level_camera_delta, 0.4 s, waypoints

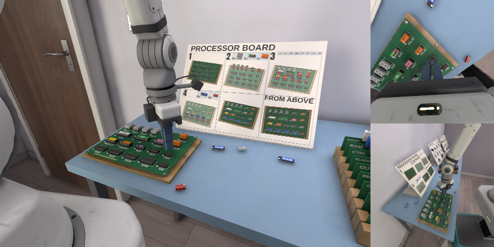R -61 270 440, 1 100 -1, 40 -1 -92, 6. Base. Camera 324, -3 44 90, 100 6 0

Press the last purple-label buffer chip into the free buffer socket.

R465501515501575499501
